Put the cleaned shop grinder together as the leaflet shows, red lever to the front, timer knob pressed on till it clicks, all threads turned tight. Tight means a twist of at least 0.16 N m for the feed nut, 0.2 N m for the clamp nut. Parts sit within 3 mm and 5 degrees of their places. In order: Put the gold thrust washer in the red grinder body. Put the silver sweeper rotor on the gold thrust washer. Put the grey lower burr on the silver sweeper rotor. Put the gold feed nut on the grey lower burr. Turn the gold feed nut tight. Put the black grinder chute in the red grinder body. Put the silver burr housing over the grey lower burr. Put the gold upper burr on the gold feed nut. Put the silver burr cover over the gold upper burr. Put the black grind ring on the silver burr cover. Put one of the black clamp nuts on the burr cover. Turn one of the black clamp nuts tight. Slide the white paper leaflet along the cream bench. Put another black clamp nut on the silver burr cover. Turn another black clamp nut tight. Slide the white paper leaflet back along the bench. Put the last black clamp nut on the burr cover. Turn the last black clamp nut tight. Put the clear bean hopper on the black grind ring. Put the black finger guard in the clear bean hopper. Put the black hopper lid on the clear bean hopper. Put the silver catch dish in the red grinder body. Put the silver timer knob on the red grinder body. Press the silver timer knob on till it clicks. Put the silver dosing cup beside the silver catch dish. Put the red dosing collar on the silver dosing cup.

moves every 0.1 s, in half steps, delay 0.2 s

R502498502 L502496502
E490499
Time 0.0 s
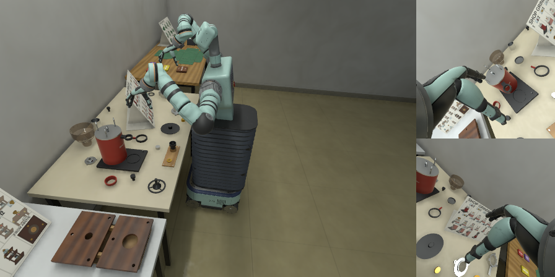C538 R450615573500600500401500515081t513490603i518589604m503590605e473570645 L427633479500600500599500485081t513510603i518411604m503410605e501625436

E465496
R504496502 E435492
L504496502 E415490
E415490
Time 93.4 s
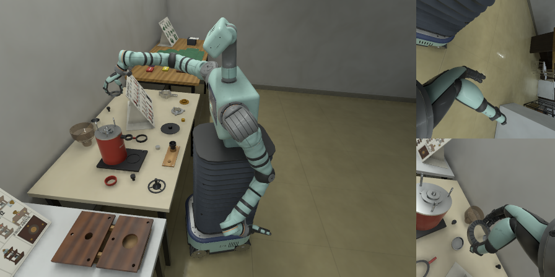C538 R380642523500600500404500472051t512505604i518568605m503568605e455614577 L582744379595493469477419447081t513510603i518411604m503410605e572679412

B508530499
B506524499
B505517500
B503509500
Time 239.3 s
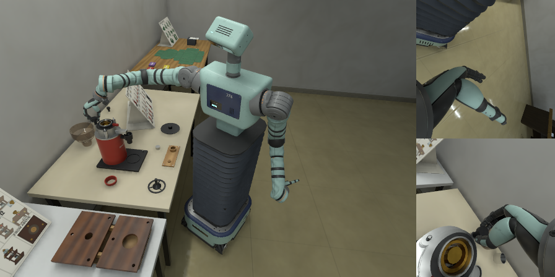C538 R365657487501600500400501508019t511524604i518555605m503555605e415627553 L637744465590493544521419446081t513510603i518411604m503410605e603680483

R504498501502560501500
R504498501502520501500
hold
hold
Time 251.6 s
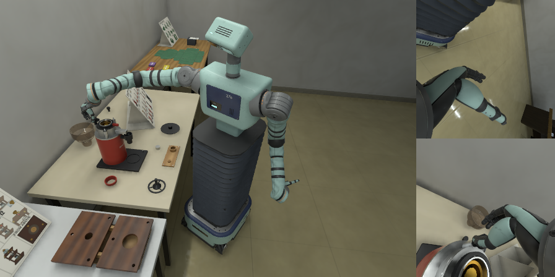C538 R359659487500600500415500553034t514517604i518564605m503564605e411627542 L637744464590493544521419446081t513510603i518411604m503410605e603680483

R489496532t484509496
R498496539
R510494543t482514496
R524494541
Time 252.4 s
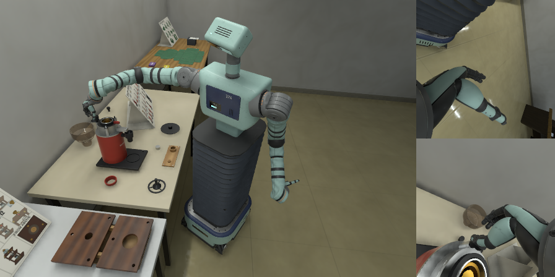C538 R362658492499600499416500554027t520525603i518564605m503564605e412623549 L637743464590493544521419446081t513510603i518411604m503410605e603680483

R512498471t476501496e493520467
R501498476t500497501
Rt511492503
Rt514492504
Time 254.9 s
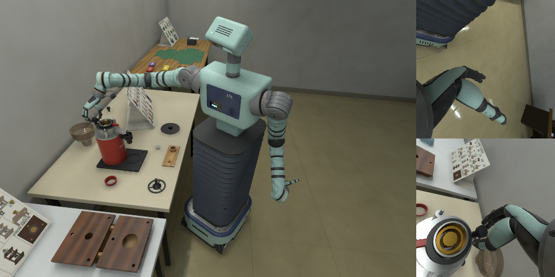C538 R365657487500600499422500438036t513515604i518564605m503564605e421636561 L637743465590493544521418446081t513510603i518411604m503410605e603680483

hold
hold
R501498498
hold
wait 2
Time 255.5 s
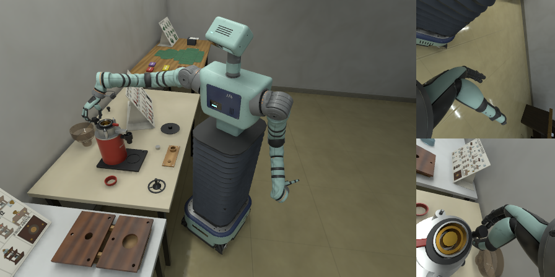C538 R365658487500600500422500438036t513515604i518564605m503564605e421636561 L637743465590493544521419446081t513510603i518411604m503410605e603680483

Rt500505500i500494500m500494500
Rt500511500i500489500m500489500
Rt500512500i500488500m500488500
Rt500503499i500497499m500499499
Rt501514496i499491497m501497498
Rt503528488i499482492m501492495
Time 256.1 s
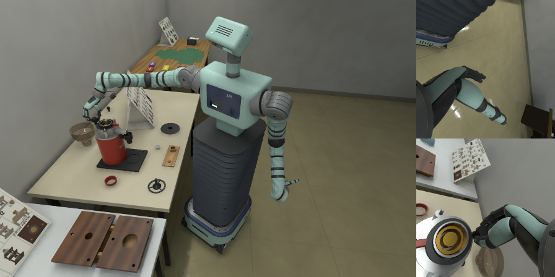C538 R365658487500600500422500438021t513522605i518556606m503555606e421636561 L637743465590493544521419446081t513510603i518411604m503410605e603680483

Rt504535483i499476490m501488495
hold
Rt504535482i500475489m500487495
hold
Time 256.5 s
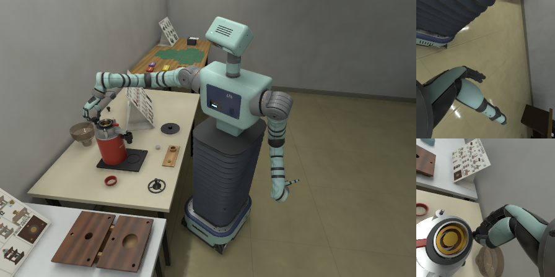C538 R365658487500600500422500438018t513525604i514556605m503555604e421637561 L637744465590493544521419446081t513510603i518411604m503410605e603680483

R502496501502522501500
R501496498503562500500e487478490
R501496498501590498500
R503496500500598500500
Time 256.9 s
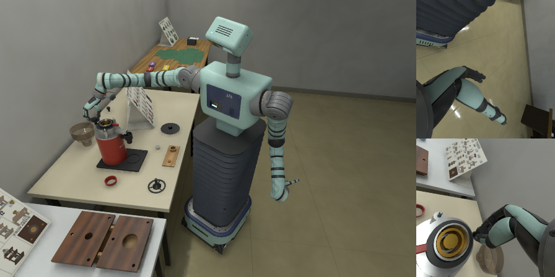C538 R365658487501600501410501457018t514525604i514556605m502554604e420634560 L637743465590493544521419446081t513510603i518411604m503410605e603680483

R503496500502598501500
R502496501500598500500e468478436
R502496501499584502500t502534482i502474488
R503494500502562501500
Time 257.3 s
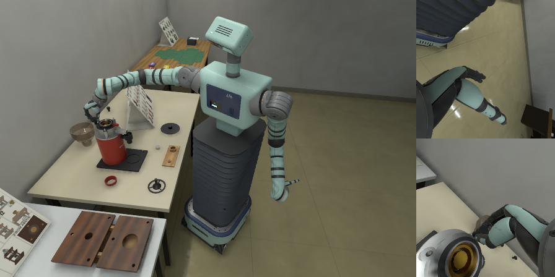C538 R365658487501600500405501531017t514525604i514556605m502554604e413627549 L637744465590493544521419446081t513510603i518411604m503410605e603680483

R503494500502548501500e484454465
R503496500500542500500t502534482i498476490e488448473
R503494500500540500500e489436472
R504494501500526500500e493444482
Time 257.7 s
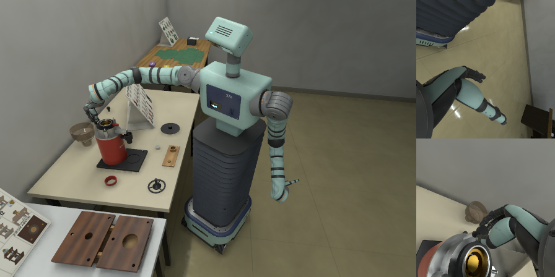C538 R365658487500600501425500566017t510525604i520554605m502555605e409618540 L637743465590493544521419446081t513510603i518411604m503410605e603680483

R505494504498510499500
R505494504498502499500
Rt507534483i500475489
Rt506530486i500479491m502489495
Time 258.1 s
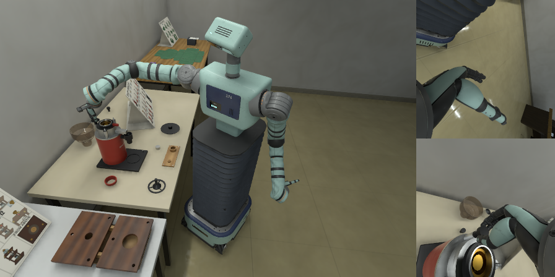C538 R365658486500600501434500575018t509525603i516555605m502555605e408611538 L637743465590493544521419446081t513510603i518411604m503410605e603680483

Rt502513496i500491497m501495498
Rt499500500i499500500m500501500
Rt499499500i500501500
Rt499499500i499502500m499502500
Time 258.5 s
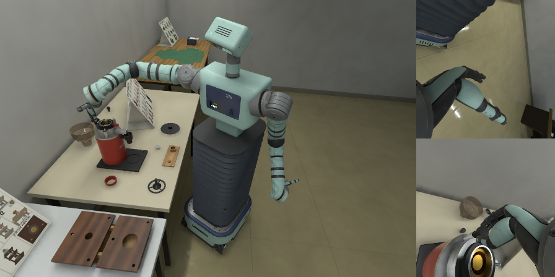C538 R365658487500600500434500575020t510523604i517556605m502556605e408611538 L637743465590493544521419446081t513510603i518411604m503410605e603680483

Rt499499499i499502500m499502500
Rt499496499i499504500m500505500
Rt501491500i500508500m501507500
R503498500t502493501i501507500m501505500
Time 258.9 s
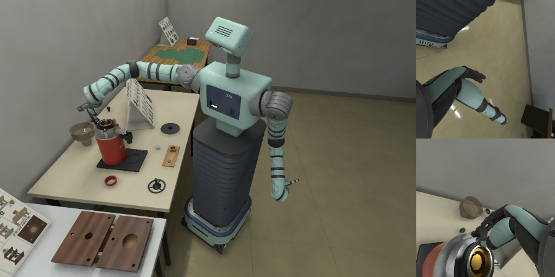C538 R365658487500600500434500575025t509521604i516559605m501558605e408611538 L637743465590493544521419446081t513510603i518411604m503410605e603680483

Rt503496501i501503500m501503500
Ri501499500
Rm501500500
R503496500500498500500e500492500
R503496500500466500500
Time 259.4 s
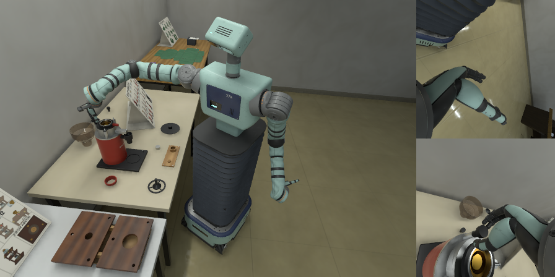C538 R365658487500600500434500575037t512515604i517564605m503564605e408611538 L637744465590493544521419446081t513510603i518411604m503410605e602680483

R503494502499426502500
R505494504497406500500
R503494502498402499500
R503494500499402502500
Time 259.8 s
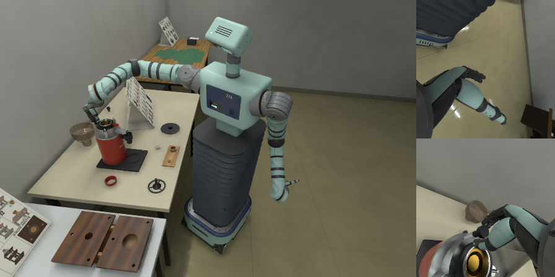C538 R365658487501600500411500546036t512515604i517563605m503564605e411609549 L637743465590493544521419446081t513510603i518411604m503410605e603680483

R504496498499400502500
R504496498498400499500
R503494500498404499500
R500492500496436502500
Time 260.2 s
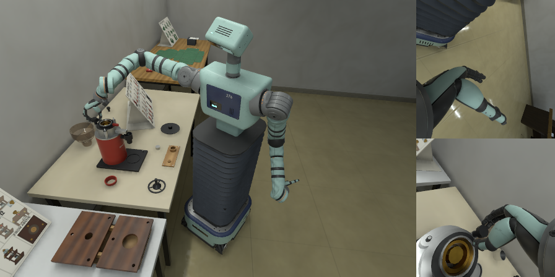C538 R366658487501600501404501472036t512515604i517563605m503564605e419597560 L637744465590493544521419446081t513510603i518411604m503410605e603680483

R500492500496476502500
hold
hold
R501496498500500500500t501502500i500498500m500499500
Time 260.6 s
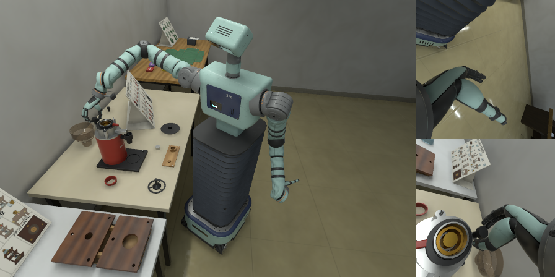C538 R365658487500600500422500438036t512515604i517563605m503564605e421592561 L637743465590493544521418446081t513510603i518411604m503410605e602680483

Rt501507500i500493500m500493500
Rt501512500i500488500m500488500
Rt500512500i500489500m500488500
Rt500507499i500495499m500498500
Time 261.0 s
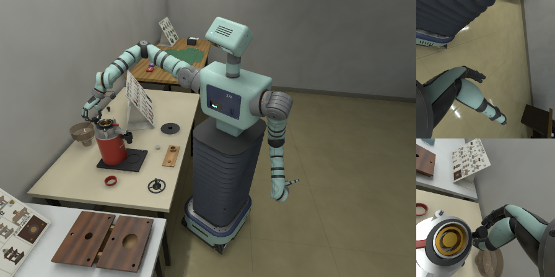C538 R365658487500600500422500438029t513518604i517560605m503560605e421592561 L637743465590493544521419446081t513510603i518411604m503410605e602680483

Rt502519493i500488495m500496497
Rt504532485i499480491m501492495
Rt504536481i499477489m501489494
Rt504536481i499475489m501487495
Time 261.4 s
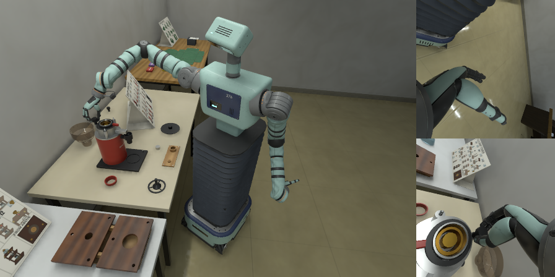C538 R365658487500600500422500438019t513523604i518554605m503555605e421592561 L637744465590493544521419446081t513510603i518411604m503410605e602680483

hold
R502496501500502500500
R503496500501534498500
R503498500501574498500
R500498500500594500500
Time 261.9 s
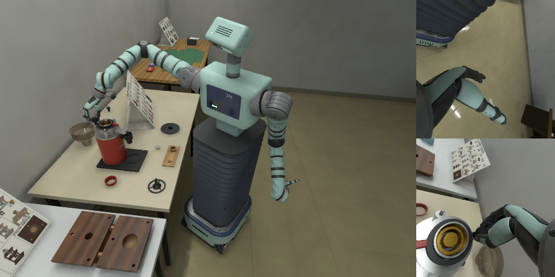C538 R366658487501600501415501447018t513525604i517555605m504555605e420593561 L637744465590493544521419446081t513510603i518411604m503410605e603680483

R500496500500598500500
R502498501502600501500
R502498501502600501500
R502498501503598500500
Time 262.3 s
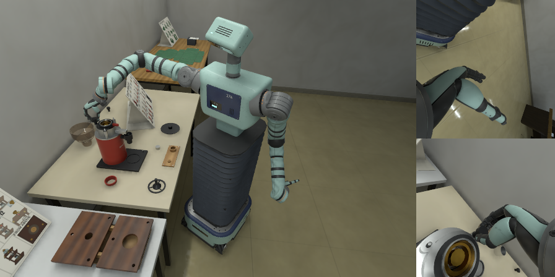C538 R365658487501600499402501518018t513525604i517555605m504555605e413607553 L637744465590493544521419446081t513510603i518411604m503410605e602680483

R503498502503594500500e474506418
R504496501502564501500
R506496502502526501500
R506496505m500485494
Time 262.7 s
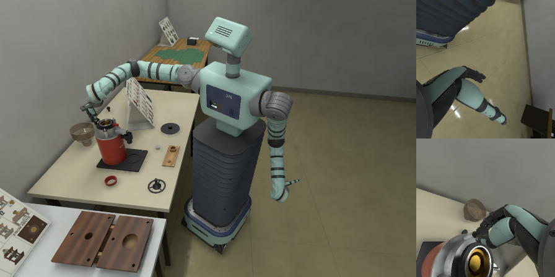C538 R364658486500600500432500573018t510525604i518554605m504556605e408610539 L637743464590493544521419446081t513510603i518411604m503410605e603680483

Rt509534483i499476489
Rt508530486i499479491m500487494
Rt503513496i499491497m500494498
Rt499500500i499500500m500501500
Rt499499500i499501500
R506496502t500499500i499502500m500502500
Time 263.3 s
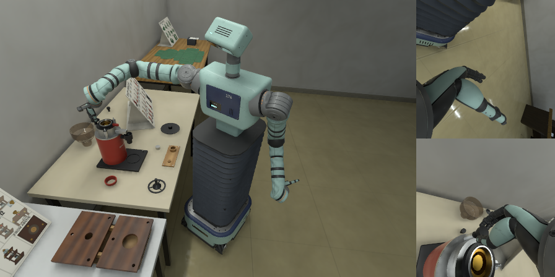C538 R365658487500600500433500575019t510524604i519554605m505556605e408610538 L637743465590493544521419446081t513510603i518411604m503410605e603680483

Rt500499500i499502500m500502500
Rt500496500i499504500m500504500
Rt502491500i500508500m500507500
Rt503493500i500508499m499505500
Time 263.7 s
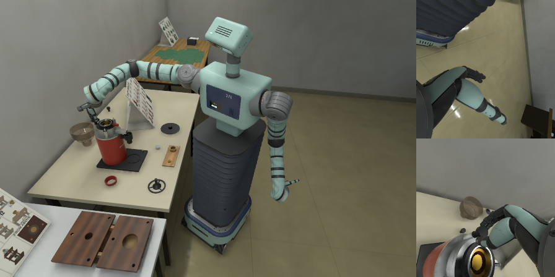C538 R365658487500600500434500575024t509522604i518558606m504559605e408610538 L637743465590493544521419446081t513510603i518411604m503410605e603680483

Ri500504500m499502500
Rt502499500
Ri500499500
R503496502500498500500
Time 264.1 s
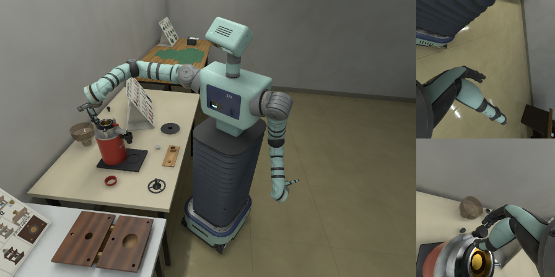C538 R365658487500600500434500575037t512515604i518565605m504564605e408610538 L637744465590493544521419446081t513510603i518411604m503410605e603680483

R504496501500466500500
R503496500500426500500
R503496502500406500500
R503494502499402502500
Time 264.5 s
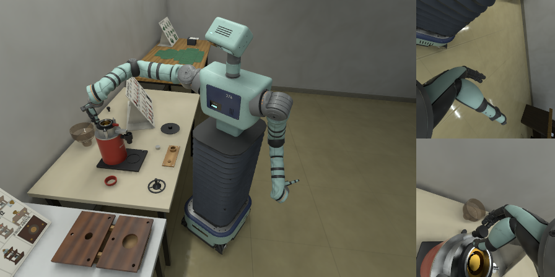C538 R365658487500600500416500554037t512515604i518564605m503564605e410610544 L637743465590493544521419446081t513510603i518411604m503410605e603680483

R503494500497402500500
R504494498498400499500
R503494500498400499500
R503494500497402500500
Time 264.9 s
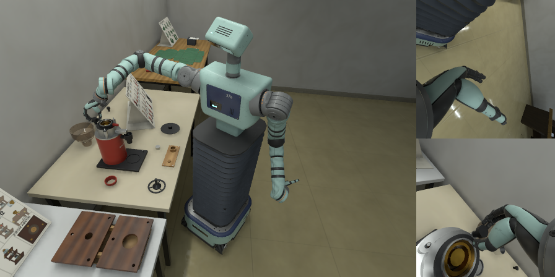C538 R365658487501600501402501481037t513515604i518564605m503564605e417600559 L637743465590493544521418446081t513510603i518411604m503410605e603680483

R500492500496436502500
R500494500497476500500
R501496498
hold
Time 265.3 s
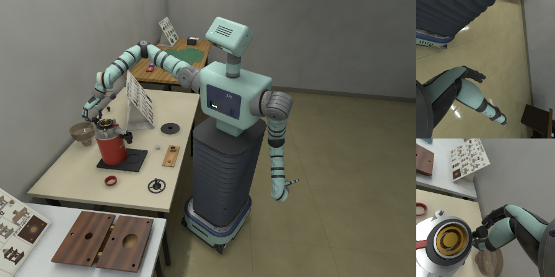C538 R365658487500600501422500437037t513515604i518564605m503564605e421592561 L637744465590493544521418446081t513510603i518411604m503410605e603680483

Rt500501500i500499500m500498500
Rt500507500i500493500m500492500
Rt500512500i500488500m500488500
Ri500488500m500489500
Rt500508500i500495500m500494499
